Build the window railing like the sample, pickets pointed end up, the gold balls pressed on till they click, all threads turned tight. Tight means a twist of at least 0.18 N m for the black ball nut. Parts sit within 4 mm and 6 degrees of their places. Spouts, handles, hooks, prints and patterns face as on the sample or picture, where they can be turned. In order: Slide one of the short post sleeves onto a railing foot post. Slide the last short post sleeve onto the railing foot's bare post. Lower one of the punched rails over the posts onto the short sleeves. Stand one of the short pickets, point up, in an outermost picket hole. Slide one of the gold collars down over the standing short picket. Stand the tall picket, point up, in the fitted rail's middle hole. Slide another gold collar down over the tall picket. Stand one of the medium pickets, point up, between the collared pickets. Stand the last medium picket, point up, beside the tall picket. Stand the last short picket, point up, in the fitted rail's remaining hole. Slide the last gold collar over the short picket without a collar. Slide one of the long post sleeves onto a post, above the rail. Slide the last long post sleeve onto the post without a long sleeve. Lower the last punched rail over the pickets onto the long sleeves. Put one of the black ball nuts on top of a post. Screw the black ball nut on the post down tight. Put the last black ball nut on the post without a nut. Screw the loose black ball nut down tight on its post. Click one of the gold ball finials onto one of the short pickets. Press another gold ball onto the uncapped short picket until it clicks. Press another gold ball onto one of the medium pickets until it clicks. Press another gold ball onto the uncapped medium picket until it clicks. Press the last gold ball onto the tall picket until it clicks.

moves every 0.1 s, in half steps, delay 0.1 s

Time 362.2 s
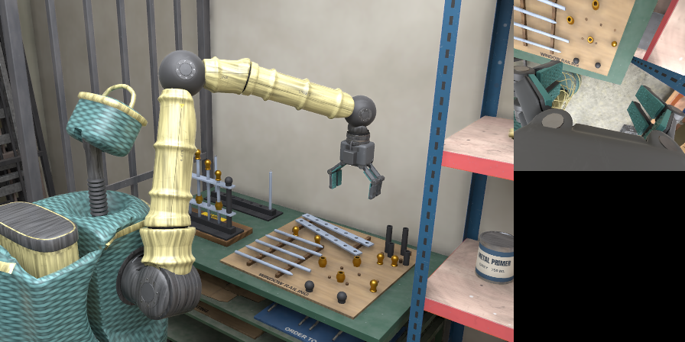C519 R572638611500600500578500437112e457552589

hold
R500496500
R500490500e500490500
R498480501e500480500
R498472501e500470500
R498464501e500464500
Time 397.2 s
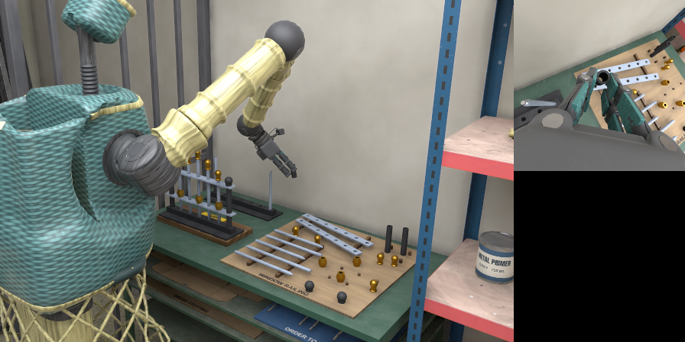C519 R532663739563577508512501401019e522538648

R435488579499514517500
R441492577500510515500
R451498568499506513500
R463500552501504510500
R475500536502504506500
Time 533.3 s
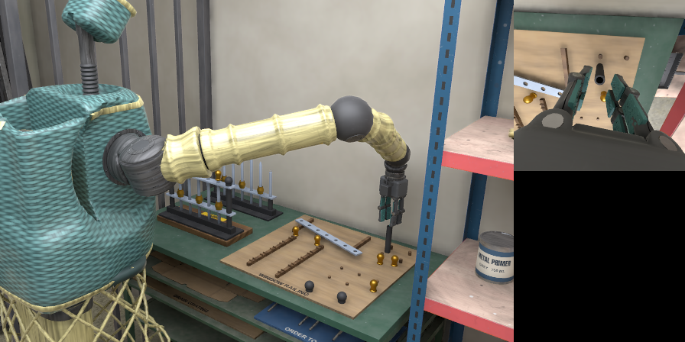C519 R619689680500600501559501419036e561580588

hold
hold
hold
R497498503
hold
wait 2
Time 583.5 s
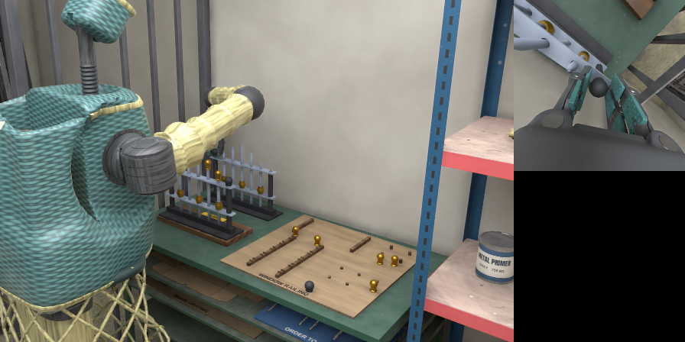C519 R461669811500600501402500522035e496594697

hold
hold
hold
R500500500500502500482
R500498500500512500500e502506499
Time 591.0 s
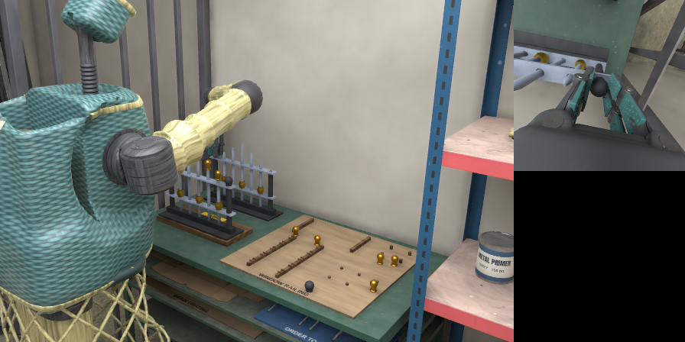C519 R461669812499600501439499579026e494589698

R500500500500604500500
R500500500500604500500e490484503
R500500500498604501500
R500500500498604501500e488484501
R500500500498604501500
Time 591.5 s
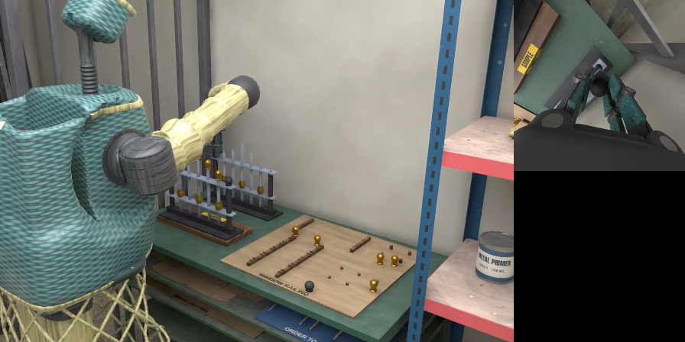C519 R461669812499600502541499591026e491584698

R499500498498604501500e486480502
R501500498498604501500
R501500498498604501500e485484504
R499500498498604501500
R499500498498604501500e482482503
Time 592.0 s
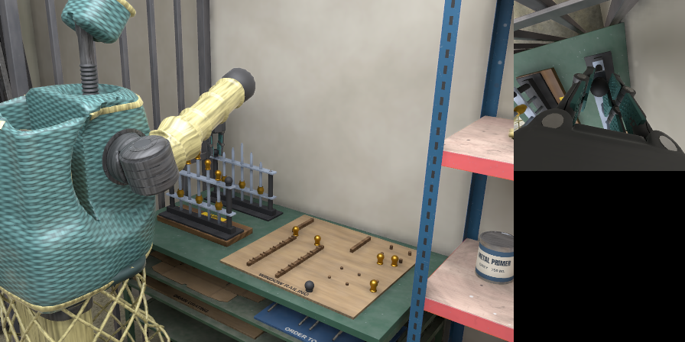C519 R461669812499600501599500516026e486578699

R499500498498604501500
R499500498498606501500e482482501
R499500498500606500500
R499500496500608500500
R499500496500610500500e476478505
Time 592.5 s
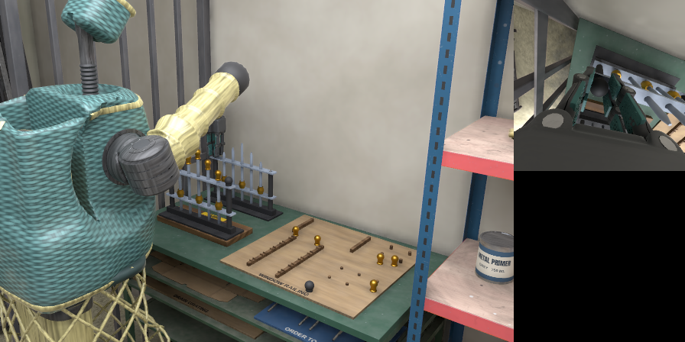C519 R461669812499600501574501432026e482574699

R499498498498610501500
R499498498498608501500
R499498498498602501500e472482504
R498498499498574499500e492496500
R498498499498544499510e506506498
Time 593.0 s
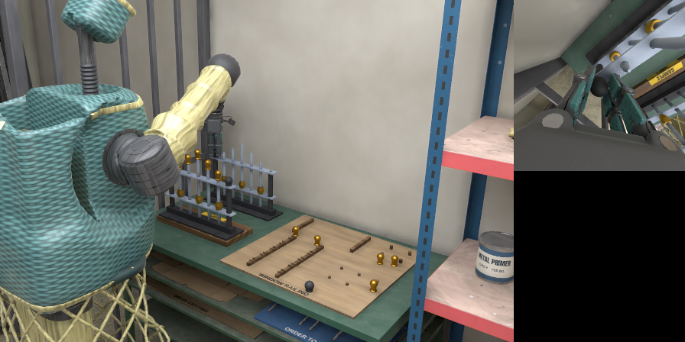C519 R461670812499600502481501402026e475568700

R499498498500518500509
R499498498500492500500
R498498501500450500500
R498500501500412500500e527524500
R502500501500398500500
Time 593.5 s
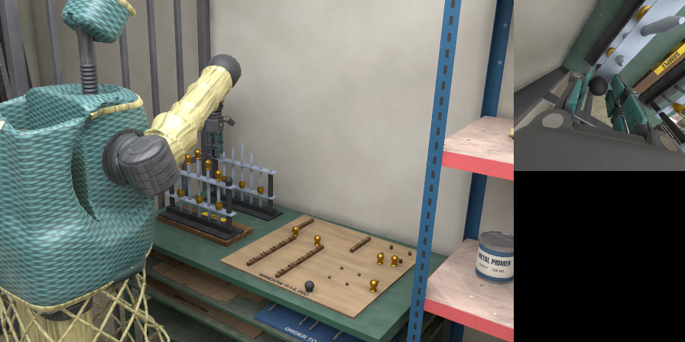C519 R461669811500600501478501402035e477569700

R504502499500396500500
R498500501500396500500e524524497
R496500501500396500500
R500500500500398500500
R502500499500398500500e518522499
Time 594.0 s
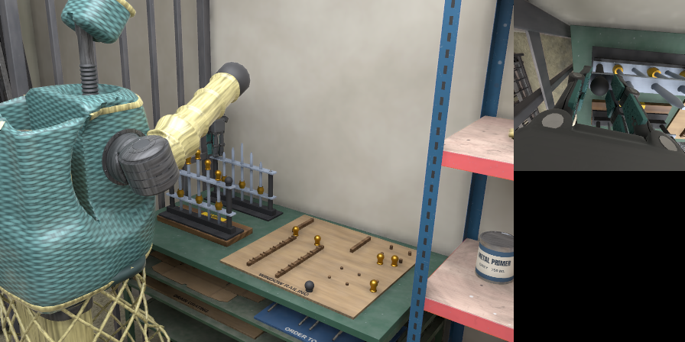C519 R461669812499600501569501428035e484575699

R499500498500396500500
R498500501500396500500e518524497
R498500501500396500500
R500502500500398500500e516524497
R500500500502398499500
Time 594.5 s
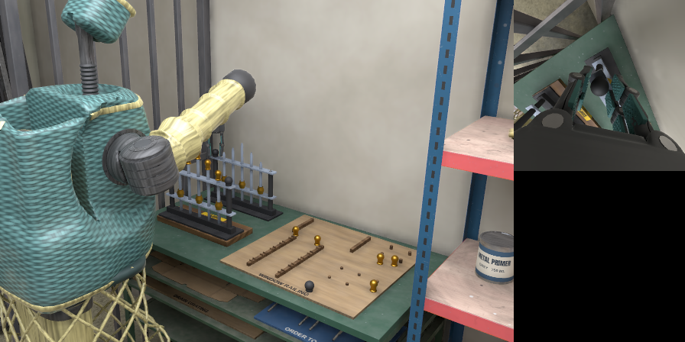C519 R461670812499600501598501517035e488581699

R499500498502396499500e515520500
R498498499500396500500
R498500501500398500500
R500500500502396499500e511518501
R499500498502396499500
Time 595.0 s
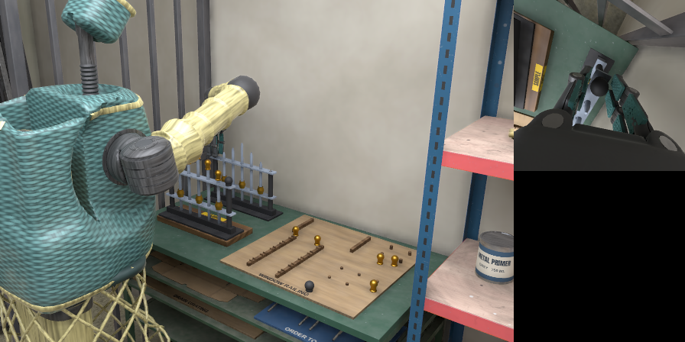C519 R461670812499600501532499595035e492587698

R499500498500398500500e510518497
R500500500500398500500
R500500500500396500500e508516498
R500500500502396499500
R499500498502396499500e508516500
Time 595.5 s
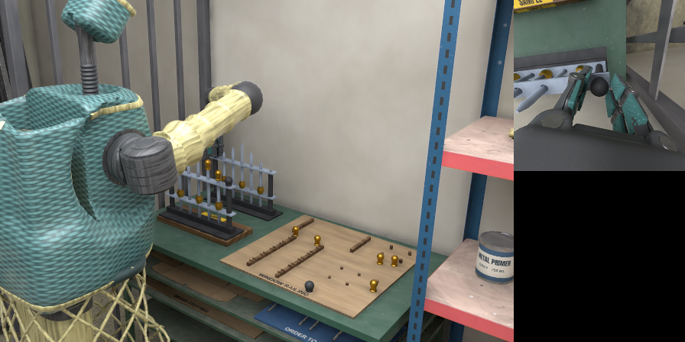C519 R461670812499600501438499579035e495591697

R499498498499398498500
R500500500499398498500e504516499
R498500501500406500500
R500502500500444500500
R502498499500482500500
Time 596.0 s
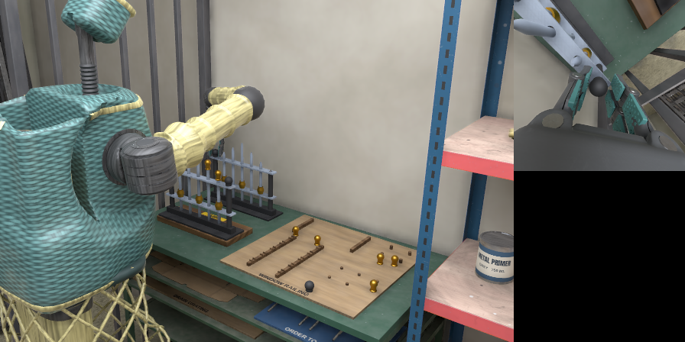C519 R461670811500600501400500505035e496594697

hold
hold
R498500501500502500482
R498500501500512500500
R500500500500548500500e501500498
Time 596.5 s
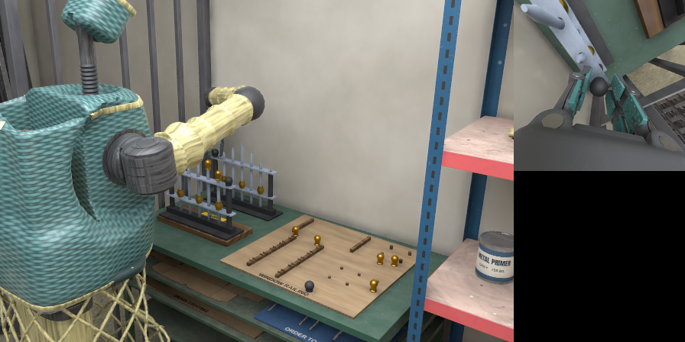C519 R461670811499600501400500498035e496594697

R498500499500584500500e496484499
R498500499500600500500
R498500499500604500500
R498500499500604500500e494484500
R498500501500604500500
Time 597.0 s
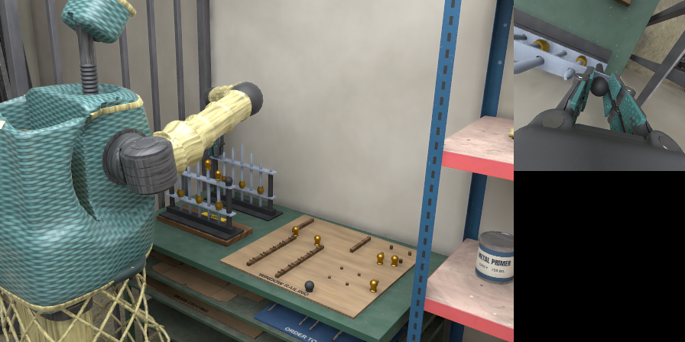C519 R461670812500600501424499565026e494590698

R498500501500604500500
R500500500500604500500e492484500
R500500500500604500500
R500500500500604500500e492484500
R500500500500604500500
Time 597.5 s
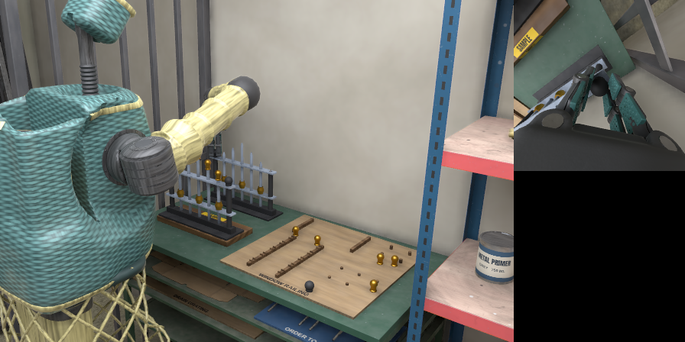C519 R461670812500600501522499597026e491585698

R500500500500604500500e490484501
R500500500500606500500
R500500500500606500500
R500500500500604500500e485480500
R499500498500604500500
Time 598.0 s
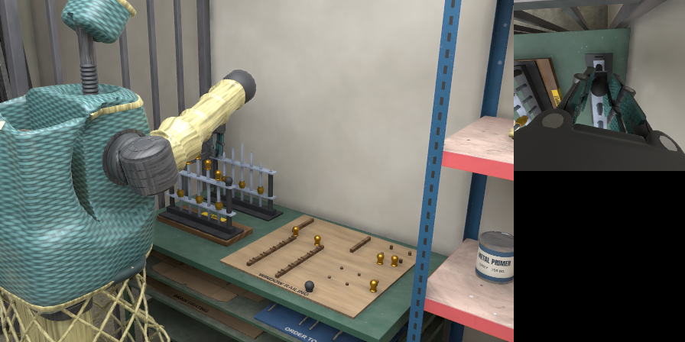C519 R461670812500600501594500534026e487579699

R499500498500604500500
R499500498498604501500e482484503
R499500498498598501500
R499498498500574500500
R499498498500550500500
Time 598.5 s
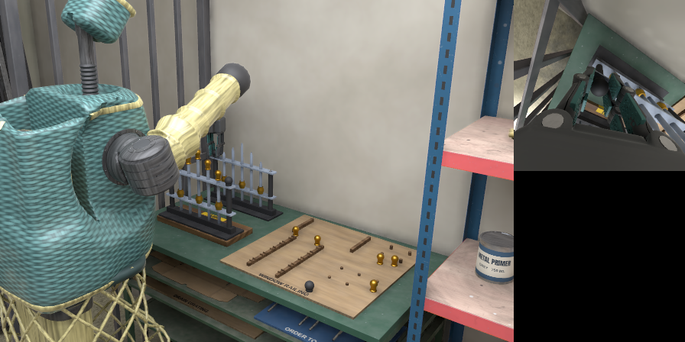C519 R461670812500600501587501450026e483575699

R499498498500542500500
R499498498500540500500e496494499
R499498498500540500500
R499498498500538500500
R499498498500528500500
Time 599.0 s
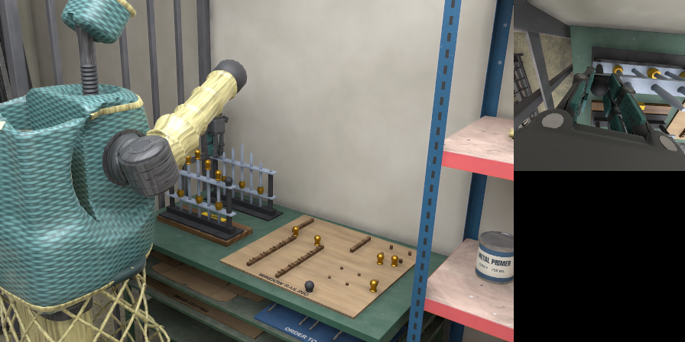C519 R461670812500600501559501419026e480572699

R499498498500518500500
R499498498500514500500
R500500500500496500500
hold
hold
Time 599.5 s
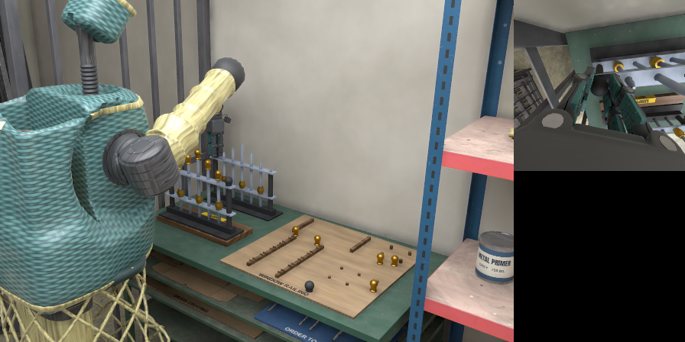C519 R461670812499600501548501412026e479571700

hold
hold
R500500500500498500513
hold
hold
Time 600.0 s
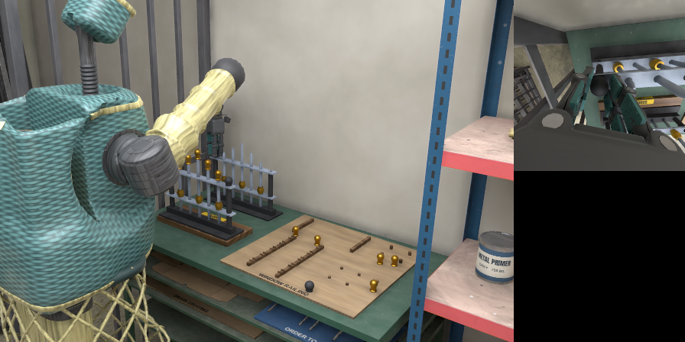C519 R461670812499600501548501413039e479571700

hold
R499494498
R499484498
R500470500
R500458500
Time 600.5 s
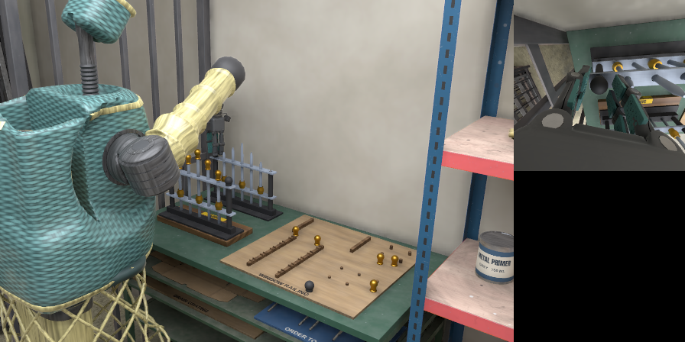C519 R461666812499600501549501413039e479569699

R501454496
R504462484500502500500
R510470468e524464476
R517468445500504500500e540446459
R526462424500508500500e548426442
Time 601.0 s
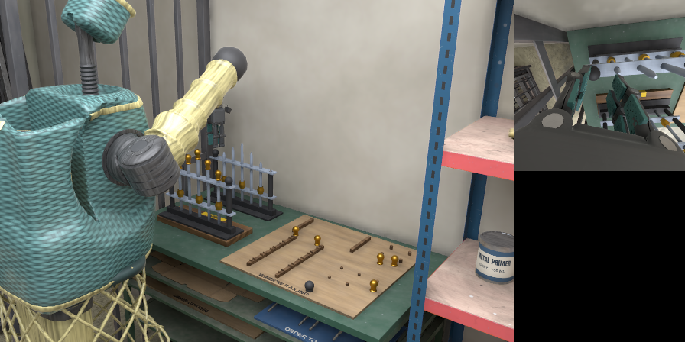C519 R462657807500600502548501412039e481562695

R532462410500508500500
R534466403498506501500
R538472400498506501500e549430425
R539478399498508501500e551438423
R539482399498506501500e547446424
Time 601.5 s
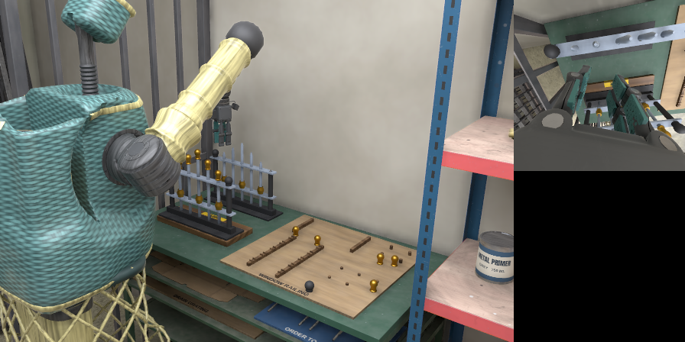C519 R472648779500600502541502409039e496538673

R539486399498506501505
R541492398498506501500
R541498398498504501500e540462424
R541502398498504501500e542468423
R546506399498506501500e538472424
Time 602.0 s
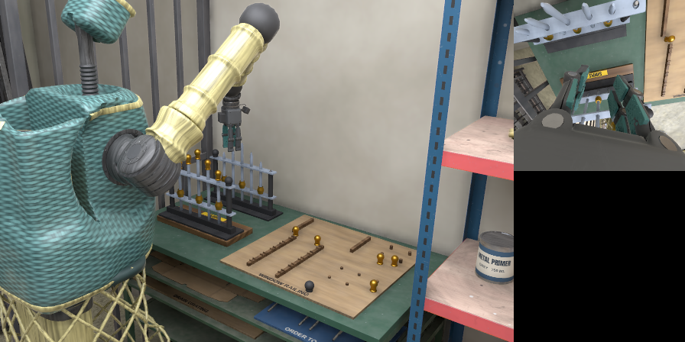C519 R483646751500600502537502407044e507525651

R544508402e535474425
R544514400498504501500e533480426
R544518402e531482428
R545520404498504501500e530486431
R545524404e529490433
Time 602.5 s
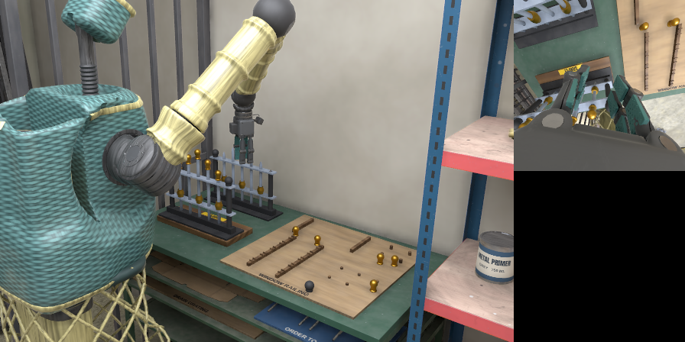C519 R493650727500600502534502406044e514520634

R544528406498502501500e527494434
R544532408498502501500e525498436
R544534408498504499500e526500438
R544536408e525502443
R543540411500502500500e524504445
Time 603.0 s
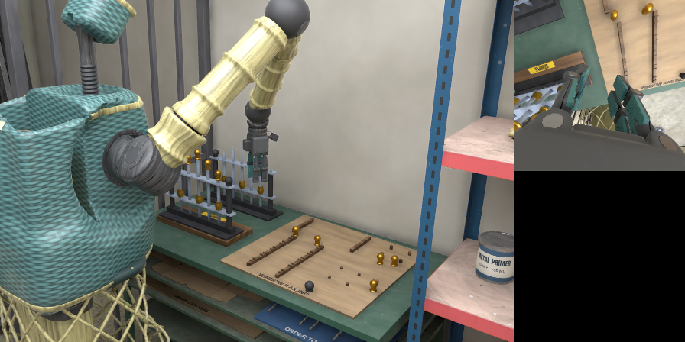C519 R507660698500600502531502405044e523519612

R543544412500504500500e522508448
R544546414498504499500e522510452
R544546414498504499500e521512457
R545548416498504499500e519512459
R543550417500506500500e518512461
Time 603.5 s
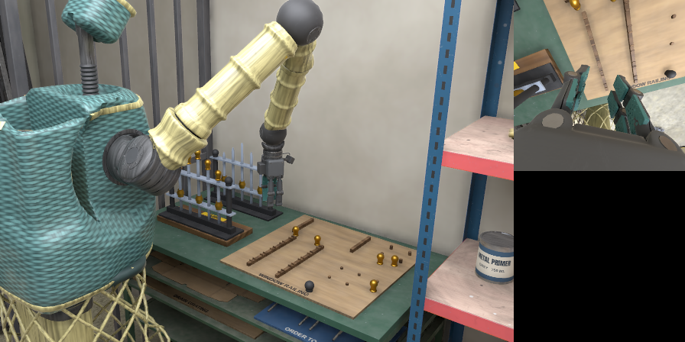C519 R519673674500600502528502404044e530522598

R542550415500508500500e518514461
R543548412498510499500e516514462
R544546414498510499500e514514463
R541544413499510498500e513514459
R541542411499512498500e513514459
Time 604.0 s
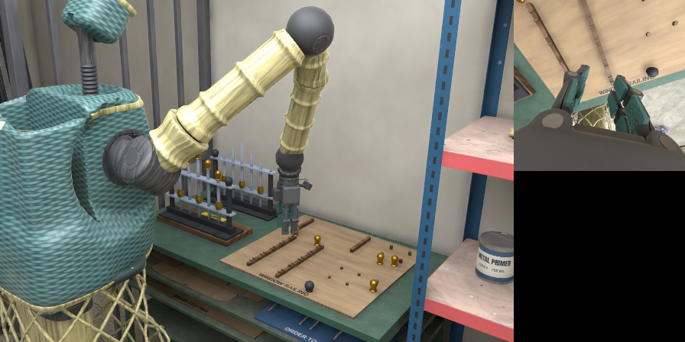C519 R529685653499600502520502402044e534526588

R543542411499510498500e513516459
R544544414498508499500e516520460
R541548419498506499500e519526463
R539546426e516526470
R532540437500502500500
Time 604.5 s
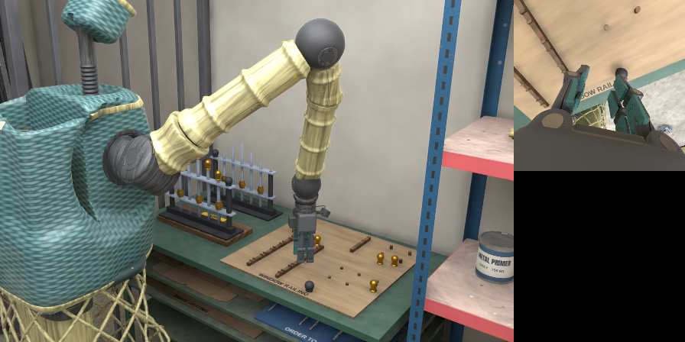C519 R541698629500600502513502401044e538532575

R523532452
R516520470
R508512485
R503504495
hold
